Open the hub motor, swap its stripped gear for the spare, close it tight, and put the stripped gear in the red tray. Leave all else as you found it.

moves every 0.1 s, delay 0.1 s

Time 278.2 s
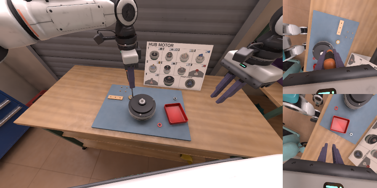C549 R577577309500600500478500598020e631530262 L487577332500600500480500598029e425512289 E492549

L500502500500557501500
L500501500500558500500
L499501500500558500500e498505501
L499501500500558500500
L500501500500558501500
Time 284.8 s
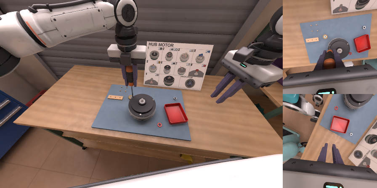C549 R577576309499600500478500598020e631530262 L487577331500600500598500478029e424517290 E492549

L500501500500557501500
L500501501500558501500
L500501501500558500500e501503501
L500501501500558500500
L500501501500558500500
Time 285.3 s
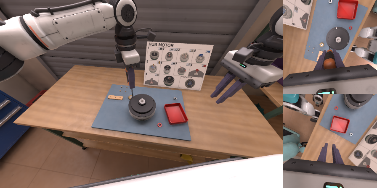C549 R577576309500600500478500598020e631530262 L487577332500600500513500401029e424520291 E492549

L500501501500558500500e500503501
L500501501500557500500
L501501500500557500500
L501501500500558500500e500503500
L501501500500558500500
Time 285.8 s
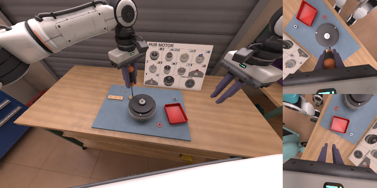C549 R577577309500600500478500598020e631530262 L487578332500600500424500435029e425522291 E492549

L501501500500558500500
L501501500500558500500e501503501
L501501500500554500500
L500501500500533500500
L500501500500511500500
